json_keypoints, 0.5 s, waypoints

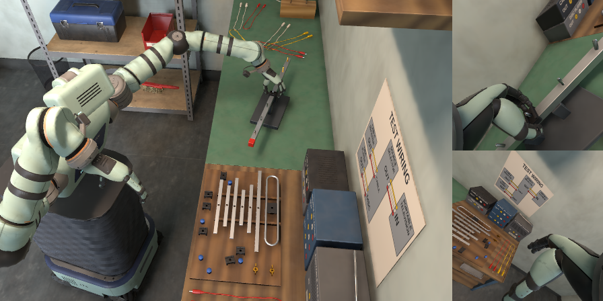R 483 -264 455, 0 0 -100, 100 0 0, 81, tips 13 -10 103, 18 89 104, 3 90 105. L 655 558 96, 2 1 -100, -100 5 -2, 36, tips 13 -15 104, 17 -64 106, 3 -63 105. Base. Camera 842 -646 1134, -20 62 -76, 95 30 -1
{"right": {"points": [483.3, -263.7, 575.1, 432.6, -263.5, 455.2, 533.2, -263.7, 454.9], "thumb": [12.6, -10.4, 103.3], "index": [17.8, 89.0, 104.3], "middle": [3.4, 89.6, 105.3]}, "left": {"points": [653.3, 557.2, 215.7, 627.6, 559.7, 95.2, 683.4, 556.9, 96.2], "thumb": [12.6, -14.9, 104.5], "index": [17.4, -63.5, 105.5], "middle": [2.9, -63.2, 105.1]}, "base": [0.0, 0.0, 0.000]}

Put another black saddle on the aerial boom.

{"right": {"points": [483.3, -264.1, 575.1, 432.6, -263.6, 455.2, 533.2, -263.8, 454.9], "thumb": [12.6, -10.3, 103.3]}, "left": {"points": [646.1, 497.5, 248.5, 619.6, 498.9, 128.2, 675.9, 498.0, 128.9], "thumb": [12.1, -15.1, 104.5], "index": [17.3, -63.3, 105.5], "middle": [3.9, -64.2, 105.1]}}
